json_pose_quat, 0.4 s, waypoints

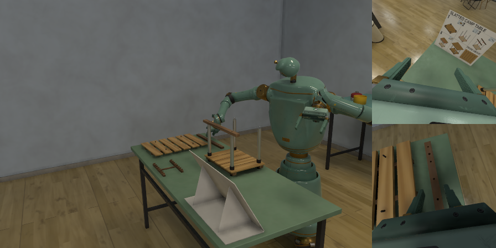R 371 -542 65, -10 -63 -77, -99 16 -1, 48. L 549 411 360, 77 16 -62, 20 -98 -1, 110. Base. Camera 1881 1243 828, -56 -78 -28, -80 59 -4
{"right": {"position": [0.371, -0.542, 0.065], "rotation": [0.255, 0.611, -0.716, 0.221], "gripper": 0.048}, "left": {"position": [0.549, 0.411, 0.360], "rotation": [0.048, -0.895, -0.087, -0.436], "gripper": 0.110}, "base": [0.000, 0.000, 0.000]}

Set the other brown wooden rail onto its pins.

{"right": {"position": [0.366, -0.560, 0.019], "rotation": [0.263, 0.606, -0.717, 0.221]}}
